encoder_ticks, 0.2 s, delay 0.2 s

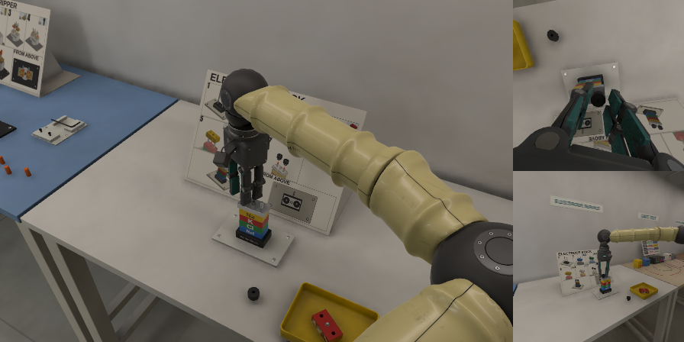R joints 107 26 81 97 105 86 -90, 737 19 149, 0 0 -100, 36 93 0, 29. Torso joints 579. Base. Camera 200 -351 744, 65 41 -64, 54 -84 1
3261,2344,2968,3151,3240,3031,1027,29,579,0,0,2048

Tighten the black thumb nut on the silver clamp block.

3242,2346,2985,3153,3222,3044,672,0,579,0,0,2048
